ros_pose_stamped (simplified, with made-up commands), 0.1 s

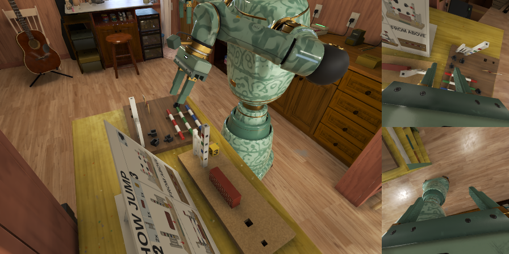R 337 -237 286, 0 0 -100, 0 -100 0, 110. L 548 362 238, 46 6 -88, 13 -99 0, 41. Base. Camera 675 860 559, -24 -72 -65, -95 32 -1
right_pose: {position: {x: 0.3369, y: -0.2369, z: 0.2862}, orientation: {x: 1.000, y: 0.000, z: 0.000, w: 0.000}}
right_gripper: {position: 0.1100}
left_pose: {position: {x: 0.5481, y: 0.3620, z: 0.2376}, orientation: {x: -0.969, y: -0.064, z: -0.240, w: 0.017}}
left_gripper: {position: 0.0412}
base: {forward: 0.0000, left: 0.0000, turn_left: 0.000}

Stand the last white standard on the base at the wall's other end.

right_pose: {position: {x: 0.3367, y: -0.2369, z: 0.2863}, orientation: {x: 1.000, y: 0.000, z: 0.000, w: 0.000}}
left_pose: {position: {x: 0.5836, y: 0.3175, z: 0.2439}, orientation: {x: -0.968, y: -0.047, z: -0.246, w: 0.013}}
base: {forward: -0.0001, left: -0.0001, turn_left: 0.000}
